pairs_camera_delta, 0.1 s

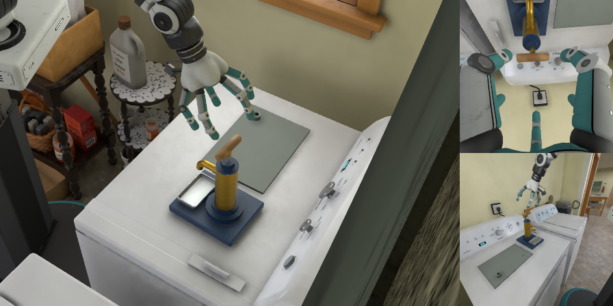R -12 -88 1217, 41 75 52, 91 -33 -24, 130, tips 0 -73 147, 69 -23 147, 43 59 147, -43 59 147, -69 -22 147. Base. Camera 1190, 5 -68 -73

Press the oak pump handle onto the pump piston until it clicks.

position x=-2 y=-16 z=-15 rotation rx=-4.1 ry=+6.2 rz=-6.0 grip=+1 thumb thumb_x=+0 thumb_y=+0 thumb_z=+0 index index_x=+0 index_y=+0 index_z=+0 middle middle_x=+0 middle_y=+0 middle_z=+0 ring ring_x=+0 ring_y=+0 ring_z=+0 little little_x=+0 little_y=+0 little_z=+0 | base forward=+0 left=+0 turn_left=+0.0
